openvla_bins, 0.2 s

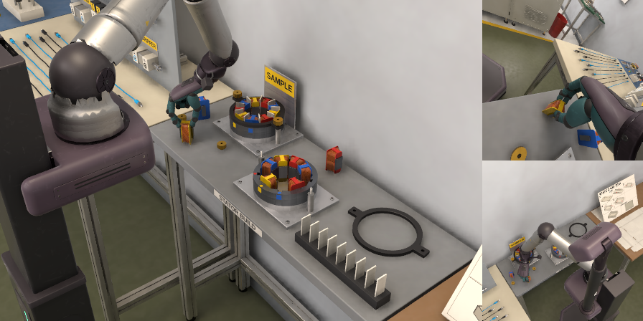R -153 -106 1681, 2 81 58, -99 -6 12, 21, tips 15 29 124, 24 64 125, 6 64 125, -10 40 63, -21 39 57. Base. Camera 1806, -2 -81 -58

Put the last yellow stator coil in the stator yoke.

128 118 121 128 128 128 15 128 128 128 128 127 128 128 127 128 128 128 127 128 128 126 128 128 128
